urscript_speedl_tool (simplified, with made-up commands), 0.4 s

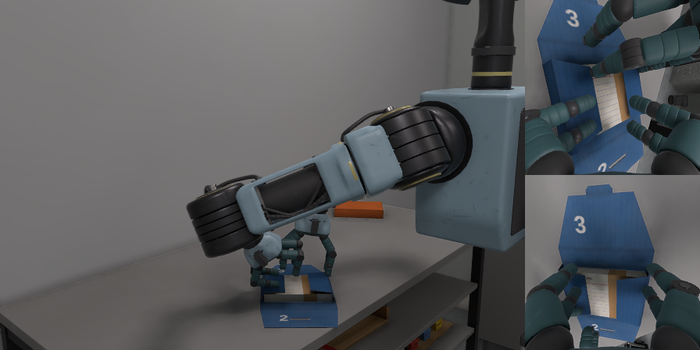R 97 452 1146, -16 99 -4, 99 16 -2, 92, tips 19 -54 131, 19 54 131, -19 52 132, -19 -54 131. L 55 452 1078, 59 76 28, 81 -55 -20, 36, tips 19 26 110, 19 -26 111, -19 -28 112, -19 26 111. Base. Camera 496, 0 20 98, 100 1 0

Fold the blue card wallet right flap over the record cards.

right: speedl(in_tool([0.000, 0.000, 0.000, 0.00, 0.00, 0.00]), a=5)
right: rq_move(45)
right: set_thumb([0.000, 0.000, 0.000])
right: set_index([0.000, 0.000, 0.000])
right: set_middle([0.000, 0.002, -0.002])
right: set_ring([0.000, 0.000, 0.000])
left: speedl(in_tool([0.000, 0.000, 0.000, 0.00, 0.00, 0.00]), a=5)
left: rq_move(171)
left: set_thumb([0.000, 0.000, 0.000])
left: set_index([0.000, 0.000, 0.000])
left: set_middle([0.000, 0.002, -0.002])
left: set_ring([0.000, 0.000, 0.000])
set_base([0.000, 0.000, 0.000])
